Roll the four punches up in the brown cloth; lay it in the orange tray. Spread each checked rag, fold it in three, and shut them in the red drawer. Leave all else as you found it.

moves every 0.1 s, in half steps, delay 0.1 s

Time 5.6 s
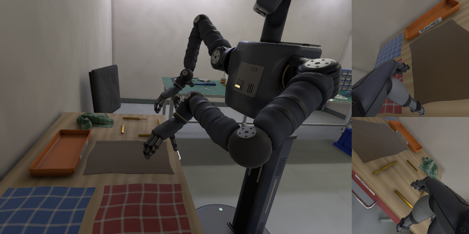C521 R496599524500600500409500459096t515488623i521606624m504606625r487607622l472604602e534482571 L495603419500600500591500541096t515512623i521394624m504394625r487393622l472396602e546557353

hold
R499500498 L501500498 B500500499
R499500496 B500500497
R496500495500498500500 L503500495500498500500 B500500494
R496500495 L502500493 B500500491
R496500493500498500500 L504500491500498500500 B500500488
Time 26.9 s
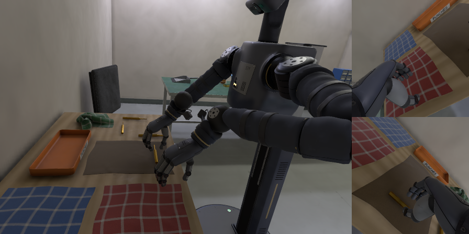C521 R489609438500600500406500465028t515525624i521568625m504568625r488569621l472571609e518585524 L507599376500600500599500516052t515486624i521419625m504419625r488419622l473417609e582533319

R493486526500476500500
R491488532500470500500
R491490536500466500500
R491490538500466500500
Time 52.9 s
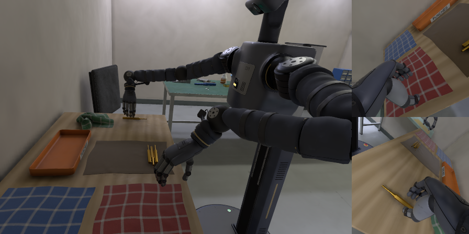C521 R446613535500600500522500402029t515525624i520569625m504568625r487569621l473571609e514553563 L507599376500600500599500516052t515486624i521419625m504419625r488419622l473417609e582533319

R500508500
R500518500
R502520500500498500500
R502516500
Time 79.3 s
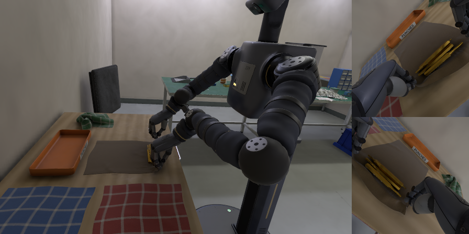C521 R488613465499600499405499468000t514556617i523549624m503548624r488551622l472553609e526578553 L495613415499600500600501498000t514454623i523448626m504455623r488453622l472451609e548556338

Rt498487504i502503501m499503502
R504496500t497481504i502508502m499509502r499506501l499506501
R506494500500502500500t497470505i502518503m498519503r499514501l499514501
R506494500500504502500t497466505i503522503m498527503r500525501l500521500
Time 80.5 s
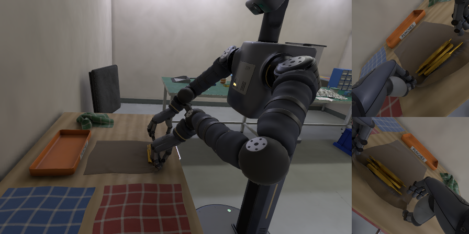C521 R491612466498600499404498470044t513517623i523578627m503575626r488576622l472578609e527579553 L495613415499600500600501498000t514454623i523448626m504455623r488453622l472451609e548556338

R508504502i499498499
R508504502t501500501
R508504502t501501501i499500499
R506504500i499500499
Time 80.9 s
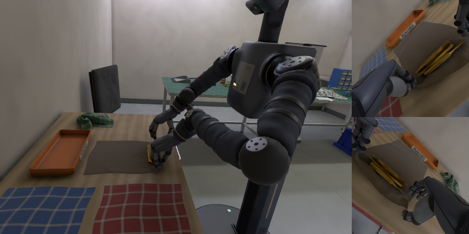C521 R493612466498600499405498470043t514518623i522575626m504575626r488576622l472578609e528579553 L495613415499600500600501498000t514454623i523448626m504455623r488453622l472451609e548556338

R504504500
R502510500
R500514500
R500516500
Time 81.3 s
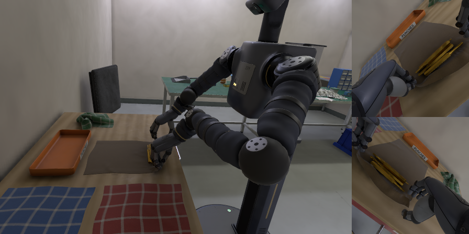C521 R494614466498600499404498470042t515519624i521575625m504575626r488576621l472578609e529580554 L495613415499600500600501498000t514454623i523448626m504455623r488453622l472451609e548556338

R500516500
R500512500
R500508500
R500506500
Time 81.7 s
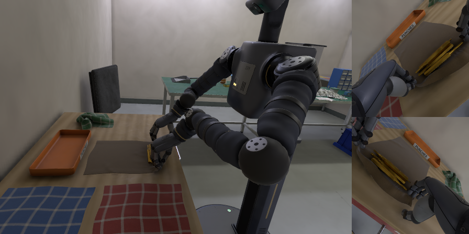C521 R494617466498600499404498470042t515519624i521575625m504575626r488576621l472578609e530580554 L495613415499600500600501498000t514454623i523448626m504455623r488453622l472451609e548556338

hold
hold
hold
R498500500500500502500t500505500i500495500m500494499r500495500l500494500
R496502498
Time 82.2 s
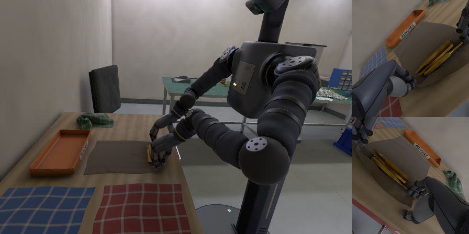C521 R494618466498600499404498470042t515519624i521575625m504575626r488576622l472578609e530581554 L495613415499600500600501498000t514454623i523448626m504455623r488453622l472451609e548556338

R494502498500500502500i500495500m500494500r500495500l500494500
R494500498500500504500t500504500i500495500m500495500r500495500l500495500
R494500498t500504500i500495500m500495500r500495500l500495500
R494500498t500504500i500495500m500495500r500495500l500495500
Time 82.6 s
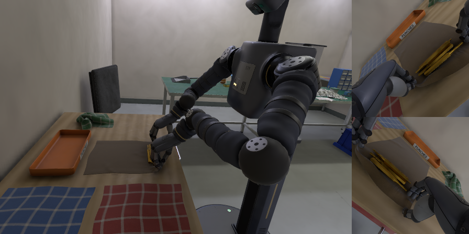C521 R492618466496600499405496470031t515523624i521569625m504569625r488570622l472570609e530581554 L495613415499600500600501498000t514454623i523448626m504455623r488453622l472451609e548556338

R492500498498500502500t500505500i500495500m500495500r500495500l500495500
R494500498t500505500i500495500m500495500r500495500l500495500
R494500500500500502500t500505500i500495500m500495500r500495500l501495500
R494500500t500505500i500495500m500495500r500495500l501495500
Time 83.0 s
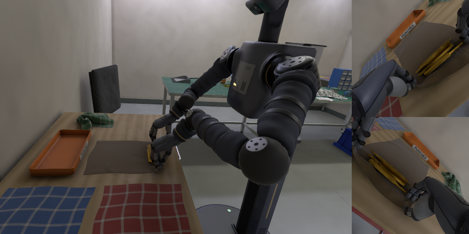C521 R491618465495600498405495470020t515528624i521563625m504562625r488563622l472564609e530581553 L495613415499600500600501498000t514454623i523448626m504455623r488453622l472451609e548556338

R494500498t500505500i500495500m500495500r500495500l500495500
R494500498t500505500i500494500m500495500r500495500l500495500
R494500498t500505500i500494500m500495500r500495500l500495500
R494500498t500505500i500494500m500495500r500495500l500495500
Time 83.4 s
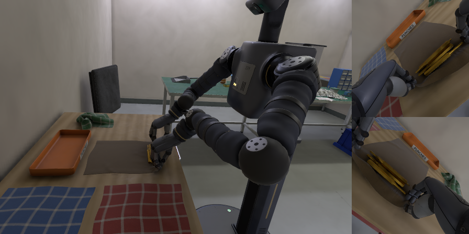C521 R490618465494600498405494470009t515533625i521558626m504557625r488558622l472559609e530581553 L495613415499600500600501498000t514454623i523448626m504455623r488453622l472451609e548556338

Rt500506500i500494500m500495500r500495500l500495500
Rt500506500i500494499m500494500r500495500l500495500
Rt500506499i500494498m500494499r500495500l500496500
Rt500507499i499496499m500498499r500496500
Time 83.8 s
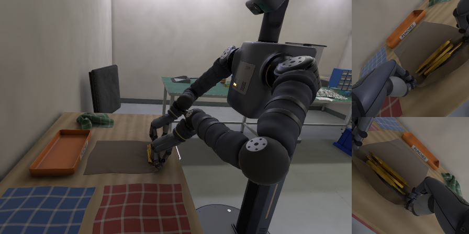C521 R489618465494600498405494470000t515537625i521552626m504551626r488551622l472552609e529581553 L495613415499600500600501498000t514454623i523448626m504455623r488453622l472451609e548556338

Rt501511497i499493498m500497498
Rt502516495i499490497m501495497
Rt502519493i499488496m501494497
hold
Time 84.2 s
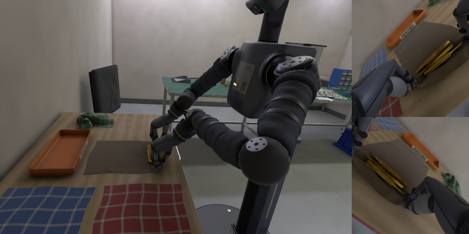C521 R489618465494600498405494470000t514538626i521551626m504551627r488547622l472549609e529581553 L495613415499600500600501498000t514454623i523448626m504455623r488453622l472451609e548556338

Rm500493496
R500498500m500493497
R498492500500500498500
R498488500
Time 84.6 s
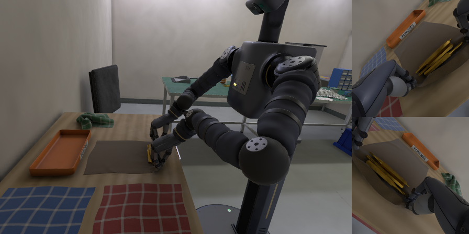C521 R489618465494600498405494470000t514538625i523549625m503551626r488547622l472549609e529581553 L495613415499600500600501498000t514454623i523448626m504455623r488453622l472451609e548556338

R498488498500500496500t503519493
R498488498502500496500
R498488500502500496500
R498490500
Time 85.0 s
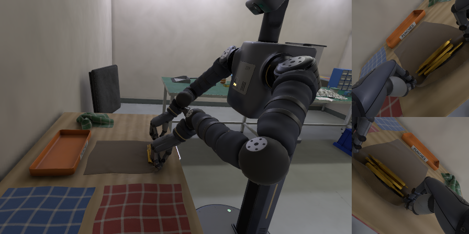C521 R489615465497600499405497471000t514538625i523549625m503550627r488547622l472549609e528580552 L495613415499600500600501498000t514454623i523448626m504455623r488453622l472451609e548556338

R498490500500500498500e488492500
hold
hold
hold
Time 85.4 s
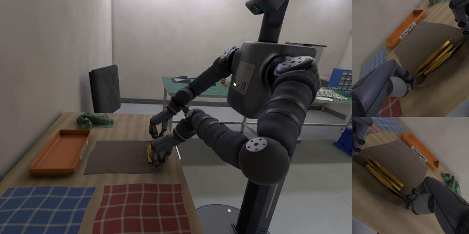C521 R489613465499600499404498470000t514538625i523549625m503550626r488547622l472549609e526579552 L495613415499600500600501498000t514454623i523448626m504455623r488453622l472451609e548556338

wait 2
R498494500502498498500 L498494500500502498500
R494488500502494496500 L496490498500502496500
R492488500500494494500 L494488498500502496500
R492490500502494494500 L494488498500504494500
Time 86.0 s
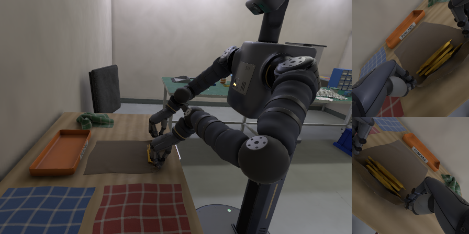C521 R488612465501600500405501468000t514538625i523549625m503550626r488547622l472549609e525578551 L495612414501600500600499497000t514454623i523448626m504455623r488453622l472451609e547555338

R492490500502496496500 L492490498500504494500
R492490500502496496500 L492490498498502494500
R492492500502496494500 L492492498498500494500
R490494500502498494500 L492494498500500494500
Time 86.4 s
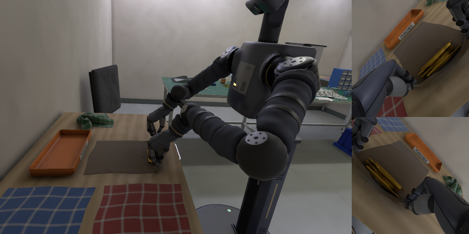C521 R486610465504600502407505465000t514538625i523549625m503550626r488547622l472549609e522576551 L493610414505600500600495495000t514454623i523448626m504455623r488453622l472451609e546553337

R490496500502500494500 L490496498500502494500
R488496500502500494500 L490496498500502494500
R488496500502500494500 L488496498500500494500
R488496500502500494500 L488496496500500494500
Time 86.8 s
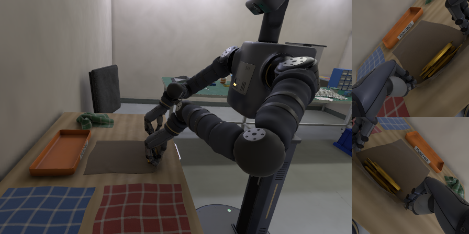C521 R484609464508600503407509464000t514538625i523549625m503550626r488547622l472549609e520575550 L492609413509600500599491494000t514454623i523448626m504455623r488453622l472451609e544551338

R486496498502500494500i497490496 L488496496500500494500
R486498498502500494500 L486498496498500492500
R486498498502500494500i498490496 L484500498498500492500
R486498500502500494500 L486500498500500494500
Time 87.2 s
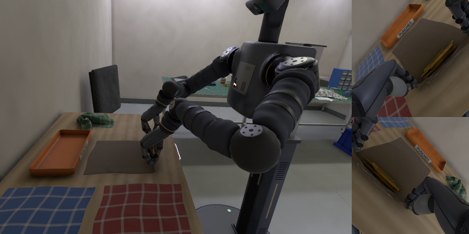C521 R481608464514599505408515464000t513539625i520550625m503550627r488547622l472549609e518574548 L489608412515599499599485495000t514454623i523448626m504455623r488453622l472451609e542550339

R490500500 L492498500500500496500
hold
hold
L500500498
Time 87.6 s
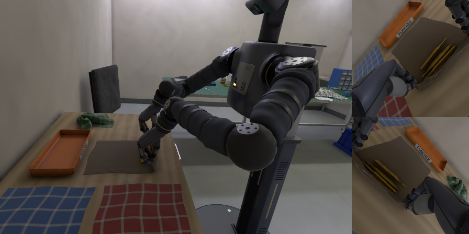C521 R480608464516599506408517465000t513539625i522550625m503550627r488547622l472549609e516574546 L487608412518598499598482495000t514454623i523448626m504455623r488453622l472451609e541550340

R500500500500500498500
R494500500502500496500 L494502498500500496500
R486500498502500494500 L486502498500500492500
R484502498504500492500 L482502498500500492500
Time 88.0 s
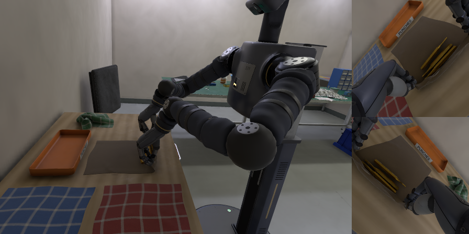C521 R479608464518598507408519465000t513539625i522550625m503550627r488547622l472549609e516574546 L486608412520598499598480495000t514454623i523448626m504455623r488453622l472451609e541549340

R484504498504500490500 L484504500498500492500
R484504498502500492500 L486504500498500492500
R484504498502500492500 L484502498500500490500
R484504498504500492500 L484502498500500490500e484490512
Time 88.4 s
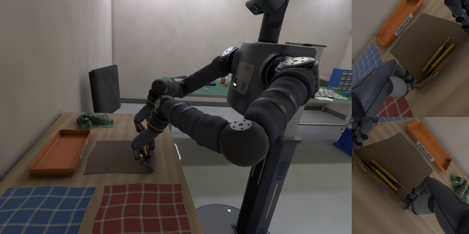C521 R475609463524597509410526465000t513539625i522550625m503550627r488547622l472549609e513573543 L483609412526597499596474495000t514454623i523448626m504455623r488453622l472451609e538549342

R484504498504500492500 L484504498500500490500
R484504498504500490500 L484506498498500490500
R484506498504500490500 L484506498498500490500
R484506498502500490500 L482506498498500490500
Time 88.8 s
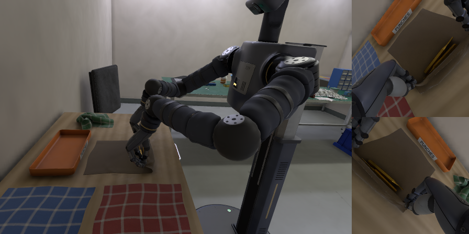C521 R472610463531594512412533466000t513539625i522550625m503550627r488547622l472549609e511572539 L480610411533594498594467495000t514454623i523448626m504455623r488453622l472451609e534548345

R484506498502500490500 L482506498500500490500
R482506498504500490500 L484506498500500490500
R484506498504500492500 L484506498498500490500
R486506496504500492500 L484506498498500490500
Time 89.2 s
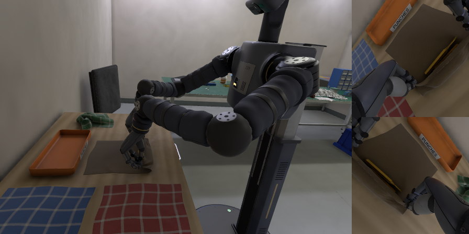C521 R469611462538591514415541467000t513539625i522550625m503550627r488547622l472549609e508571535 L476611410541591498591459495000t514454623i523448626m504455623r488453622l472451609e531548348

R484506498504500492500 L486506498500500492500
R484506498502500492500 L486506498500500492500
R486504498502500492500 L486506498500500492500
R486504498502500494500 L488504500500500492500
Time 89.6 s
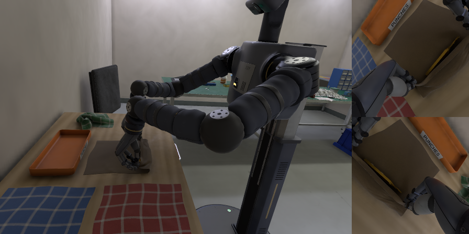C521 R466613462543589516417546468000t513539625i522550625m503550627r488547622l472549609e506570531 L474613410546589498589454496000t514454623i523448626m504455623r488453622l472451609e528548352

R488504498502500494500 L488504500498500494500
R488506498504500494500 L488504498498500494500
R488504498504500494500 L488506498500500494500
R488504498502500494500 L486504498500500494500
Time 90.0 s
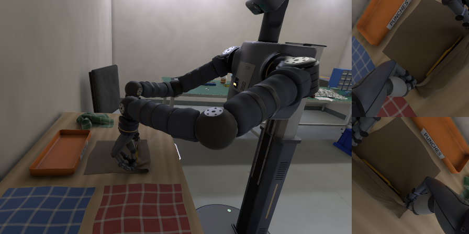C521 R463614461548586519420552469000t513539625i522550625m503550627r488547622l472549609e504568527 L471614410552586497585448496000t514454623i523448626m504455623r488453622l472451609e526548355

R490504500502500496500 L488504498500500494500
R494502500
R498500500
R500500500500500500500
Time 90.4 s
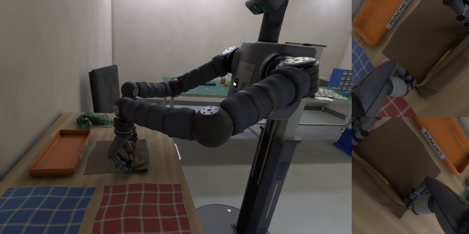C521 R461614461551584520422554470000t513539625i522550625m503550627r488547622l472549609e503567524 L469614409555584498584445496000t514454623i523448626m504455623r488453622l472451609e524548358

hold
hold
R494502500 L494504500
R490506498 L490506498
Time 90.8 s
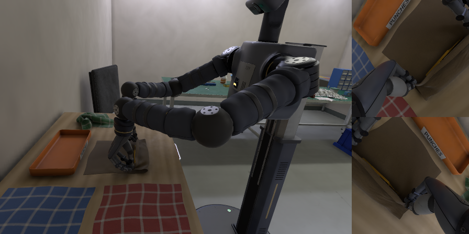C521 R461614461551584520422554470000t513539625i522550625m503550627r488547622l472549609e503567524 L469614409554584498584446496000t514454623i523448626m504455623r488453622l472451609e524548358

R488508498 L488506498
R490506500 L490506500
R494504500 L494504500
hold
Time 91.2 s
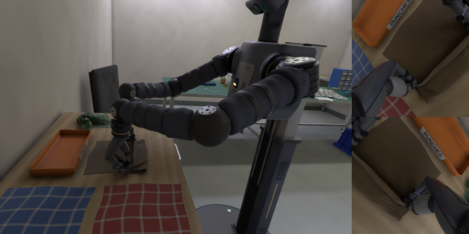C521 R459616461551584520422554470000t513539625i522550625m503550627r488547622l472549609e502567523 L467616409554584498584445496000t514454623i523448626m504455623r488453622l472451609e523549359

R500500500
hold
hold
R500498500t503518494i498490496m501494497 Lt505472485i496523490m501504498
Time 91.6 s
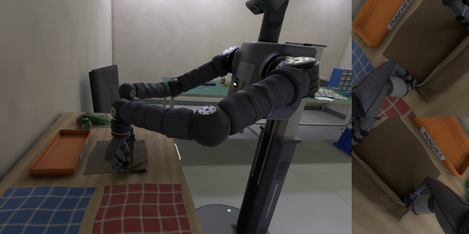C521 R459616461551584520422554470000t513539625i522550625m503550627r488547622l472549609e502567523 L466616409554584498584446496000t514454623i523448626m504455623r488453622l472451609e523549360

Rt502509496i499499499m501501498r499507501l499506501 L500498500t503484492i497512495m500496501r499493500l499494501
R498496500t502495499i500511501m500512499r499516501l499514501 L498496500t501507499i499495499m499487502r499487500l499484501
Rt502486499i500518501m500517499r499519501l500521500 Lt501521502i499485500m499473505r500479500l499481501
R496498500t502484500i500519500r501512499l501515499 L496498500t501524502i499483499m499478503r501486500l501483499
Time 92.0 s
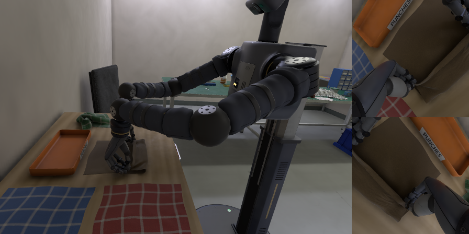C521 R459615461551584520422554470002t514538624i521554626m504557625r487557623l471558610e502567522 L466615409554584497584446496000t514454622i522444627m504450623r487444622l471441610e523549360

R496498500i500515499m500510500r501508499l501508499 L496498500t501521502i499486499m500487501r501492499
R496498498t500495500i500505499r501506499l501504499 L496496500t500508500i499494499r500495500
R496498498 L496498498t500502500i500499500
R496498500 L494498498i500501500m501499500
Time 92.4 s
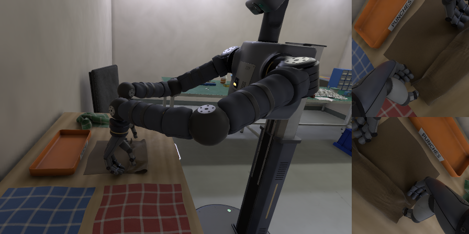C521 R458615461551584520422554470032t515523624i521571625m504570625r488569622l472571609e502566522 L465615409554584497584446496032t515477624i521429625m503431626r488431622l472428609e523549360

R494498500l500501500 L494498500
R494500500 L494500500t500499500
R492500498 L492500500
R490498498498500502500 L490500498500500502500
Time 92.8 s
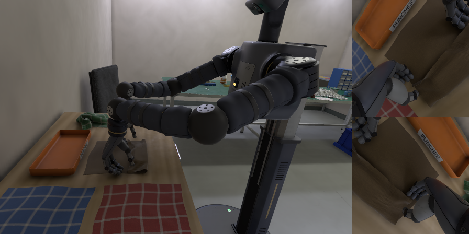C521 R457615461551584520422554470032t515523624i521570625m504570625r488571622l472572609e501566521 L464615409554584498584446496032t515477624i521430625m504430626r488430622l472428609e522548361

R488498500 L490498496500500504500
R488500502500500504500 L488500496500500504500
R486500500500500504500 L486500496500500504500
R486500502498500504500 L488500496500500504500
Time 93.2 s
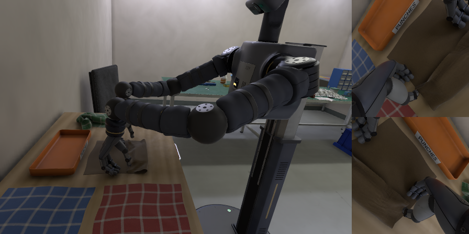C521 R454615460549585519421553469032t515523624i521570625m504570625r488571622l472572609e501565520 L462615408553585498585447496031t515476624i521430625m504430626r488430622l472428609e522548361

R486498502498500506500 L488498494500500506500
R488498502498498506500 L488496494500504508500
R488494502496494508500 L488494494500506508500
R488490506496488510500 L490492494502512510500e502490488
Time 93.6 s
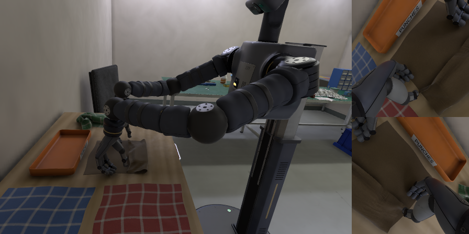C521 R451615460545587518419549468032t515523624i521570625m504570625r488571622l472572609e501565521 L458614407548588496587452494031t515476624i521430625m504430626r488430622l472428609e522548361

R488488508496482510500 L490488492502518512500
R488484508494478512500 L490484490502522514500
R488482510492476514500e501492530 L490482488504524516500
R488482510490472514500e503492534 L490480488506526516500
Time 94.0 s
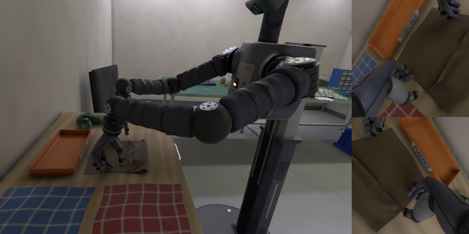C521 R447612462535592520421540454032t515523624i521570625m504570625r488571622l472572609e501564524 L456612404539592492590460481031t515476624i521430625m504430626r488430622l472428609e523546358

R488480512490472514500 L492480488504526516500
R492488506494482510500 L496488492502518510500
R498496502 L498496496
R500500500
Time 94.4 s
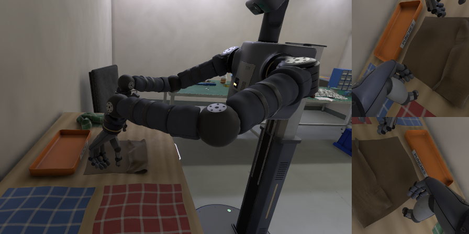C521 R445609464524595520426531440032t515523624i521570625m504570625r488571622l472572609e501563530 L454609402529595488589469466031t515476624i521430625m504430626r488430622l472428609e526545353

hold
B501500500
B510500500
B524500500
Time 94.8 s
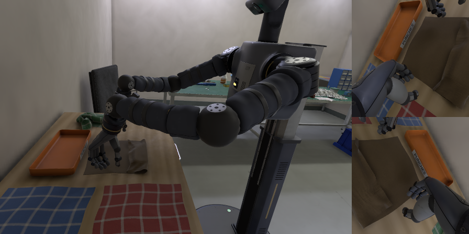C521 R444609464524595520426531440032t515523624i521570625m504570625r488571622l472572609e501563530 L453609402529595488589469466031t515476624i521430625m504430626r488430622l472428609e526545353

B536500500
B539500500
B532500500
B516500500
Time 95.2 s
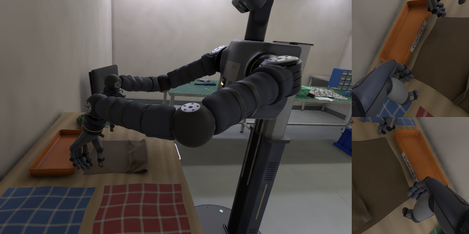C521 R429609461524595520426531440032t515523624i521570625m504570625r488571622l472572609e488563528 L438610399529595489589469466031t515476624i521430625m504430626r488430622l472428609e513545351

hold
hold
hold
L508496502
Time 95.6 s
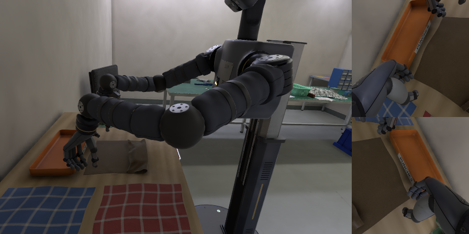C521 R427609461524595520426531440032t515523624i521570625m504570625r488571622l472572609e485563529 L437609399529595488589469466031t515476624i521430625m504430626r488430622l472428609e509545349

hold
hold
hold
hold
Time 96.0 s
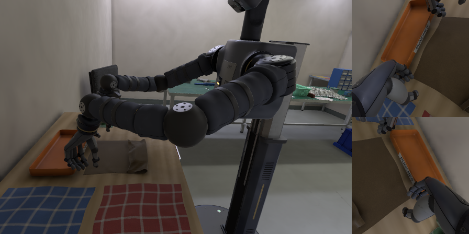C521 R427610461524595520426531440032t515523624i521570625m504570625r488571622l472572609e484563527 L436610399529595489589468466031t515476624i521430625m504430626r488430622l472428609e509545350

hold
R506496498496486504500t500498500i500503500m500503500r500503500l500503500 L506496504502514504500t500503500i500498500m500498500r500497500l500497500
R504500498494472506500t500492500i500508500m500508500r500508500l500507500 L504500508504528508500t500508500i500492500m500492500r500492500l501492500
R506500498494468508500l500507500 L506500508506532510500
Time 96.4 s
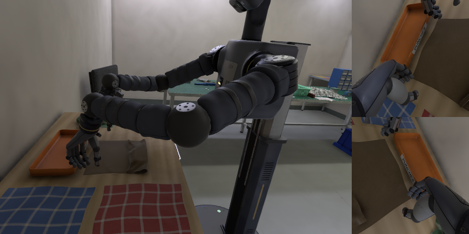C521 R428608461521596519430528434034t515523624i521571625m504571625r488572622l472574609e485563528 L437608400526596487587471460033t515477624i521429625m504429626r488428622l472426609e509545350

R510496496492470508500l500505500 L510496510506532510500l500495500
R510494498492470506500t500498500 L510496510506530508500
R506498498492470506500 L508498508506530508500
R504500498490472506500 L504500508508528508500
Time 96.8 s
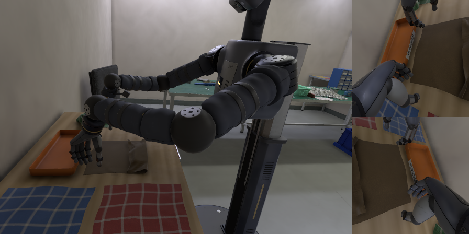C521 R429608460511598518446521418047t515516624i521578625m504578625r488579622l472580609e486564532 L438608402516598486577479439047t515484624i521422625m504422626r488422622l472420609e512547347

R504500498490472504500 L504500506508528506500
R504498498492474504500 L504498504508526506500
R504500498492474504500 L502498504508526506500
R502502498492476502500 L502500504508524504500
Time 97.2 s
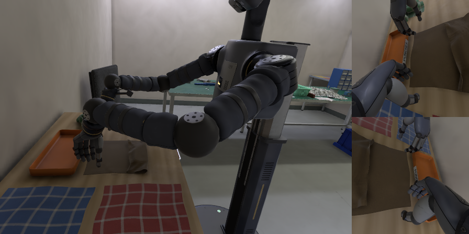C521 R430608459504599513464513408047t515516624i521578625m504578625r488579622l472580609e487565534 L439608403508599489563487424047t515484624i521422625m504422626r488422622l472420609e514548346

R500502498492476502500 L500504506508524504500
R500504498492476502500 L500506506506524504500
R500508498492478502500 L500506504506522504500
R500510498492478502500 L500510502508522504500
